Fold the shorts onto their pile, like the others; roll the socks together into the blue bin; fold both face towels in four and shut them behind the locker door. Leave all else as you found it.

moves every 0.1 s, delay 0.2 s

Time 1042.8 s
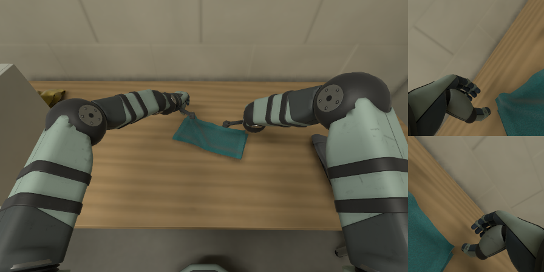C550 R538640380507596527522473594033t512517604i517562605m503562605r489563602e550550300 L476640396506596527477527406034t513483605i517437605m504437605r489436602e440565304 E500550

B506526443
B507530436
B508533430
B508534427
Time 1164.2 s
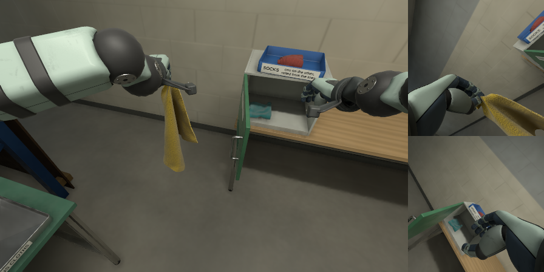C543 R563574351500593537501463593033t512516604i517562605m503562605r489563602e588520247 L470567367498587550504550414000t512458601i519453605m504453606r489460603e420531281 E500543

B440486484
B445487485
B450488486
B456490488
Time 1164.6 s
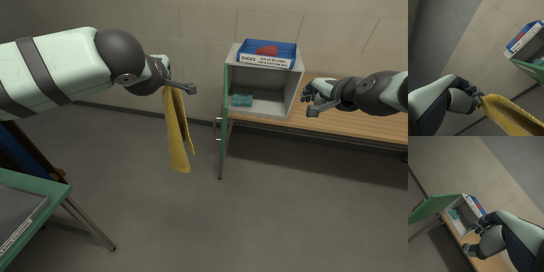C543 R563574352500593537501463593033t512516604i517562605m503562605r489563602e588520248 L470567368498587550504550413000t511458601i519454605m504453606r489460603e420531282 E500543

Lm500513493 B463492490
B471493492
B479495494
B487497496
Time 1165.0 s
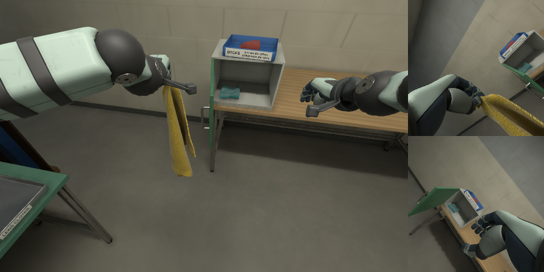C543 R563574352500593537501463593033t512516604i517562605m503562605r489563602e588520249 L470567368498587550504550414000t511458601i519454605m503453606r489460603e419531283 E500543

hold
B500497499
B503492499
B505486498
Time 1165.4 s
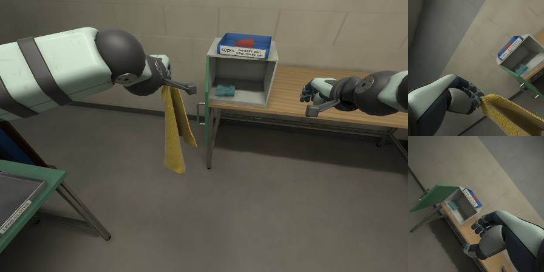C543 R563574352500593537501463593033t512516604i517562605m503562605r489563602e588520249 L470567368498587550504550413000t510458601i519454605m501453606r489460603e420531283 E500543

B507480496
L505498497500500501500 B509475495
B511470494
B513465494
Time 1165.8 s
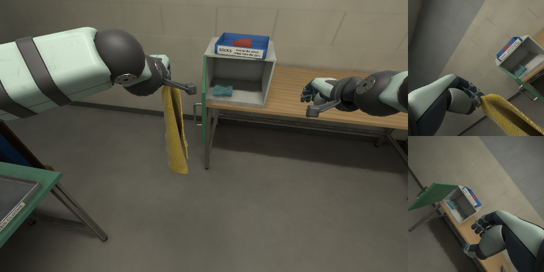C543 R564574351501593537501463593033t512516604i517562605m503562605r489563602e590520247 L471567368498587550504550413000t510458601i519454605m501453606r489460603e421531281 E500543

B514461493
B516457492
B517452491
B519448490
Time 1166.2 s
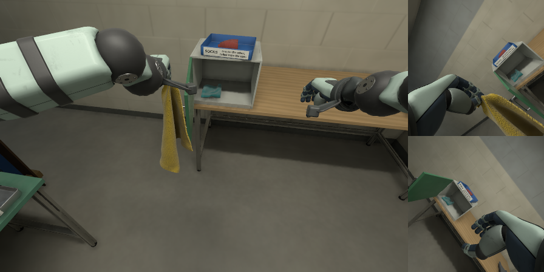C543 R563574352500593537501463593033t512516604i517562605m503562605r489563602e589520247 L470567368498587550504550413000t510458601i519454605m501453606r489460603e421531282 E500543

B520445489
B521442489
B521440489
B522438488
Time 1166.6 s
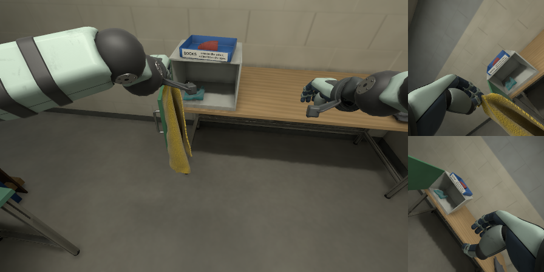C543 R563574351500593537501463593033t512516604i517562605m503562605r489563602e589520247 L470567368498587550504550413000t510458601i519454605m501453606r489460603e421531282 E500543

B523436488
B523435488
B523435488
L500499498 B523435487
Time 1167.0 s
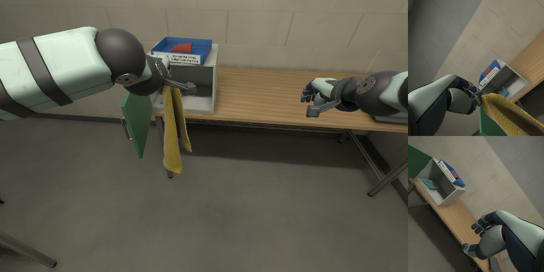C543 R563574351500593537501463593033t512516604i517562605m503562605r489563602e589520247 L470567368498587550504550413000t510458601i519454605m501453606r489460603e420531281 E500543

B524435487
B523435488
B522437488
B522440489
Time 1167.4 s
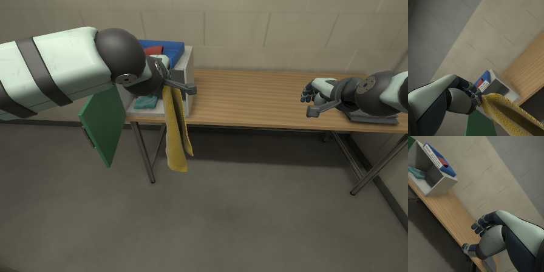C543 R563574351500593537501463593033t512516604i517562605m503562605r489563602e588520247 L470567367498587550504550413000t510458601i519454605m501453606r489460603e420531281 E500543

B521442489
B520444489
B519448490
B518452491
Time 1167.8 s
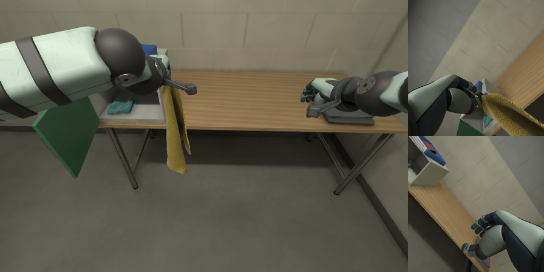C543 R563574351500593537501463593033t512516604i517562605m503562605r489563602e588520247 L470567367497587550504550413000t510458601i519454605m501453606r489460603e419531281 E500543

B516455492
B514459492
B513465493
B511470494
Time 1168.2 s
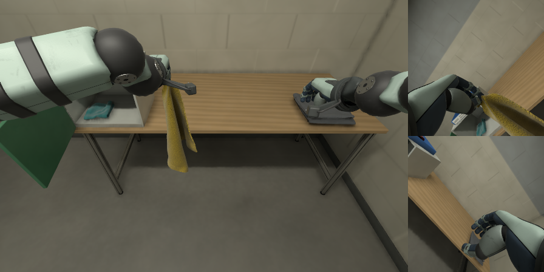C543 R563574351500593537501463593033t512516604i517562605m503562605r489563602e588520246 L470567367497587550504550413000t510458601i519454605m501453606r489460603e419531281 E500543

B509475495
B507480496
B506485498
B504491499
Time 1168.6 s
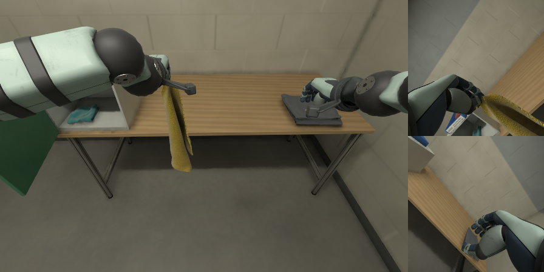C543 R563574351500593537501463593033t512516604i517562605m503562605r489563602e587520247 L470567367497587550504550413000t510458601i519454605m501453606r489460603e419531281 E500543

hold
B502499499
B506499500
B510499500
